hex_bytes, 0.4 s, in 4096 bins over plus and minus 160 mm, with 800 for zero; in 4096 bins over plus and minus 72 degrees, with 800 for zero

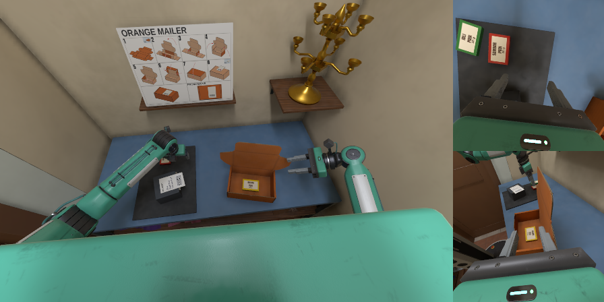R 266 612 343, -88 47 11, 12 0 99, 45. L -246 727 454, -2 97 25, 100 1 6, 86. Base. Head -5 56. Camera 1703, 0 83 56, 100 0 0

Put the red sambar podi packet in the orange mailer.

8037FF80380080080096A99D3CC88F8088287B938D800800800800800
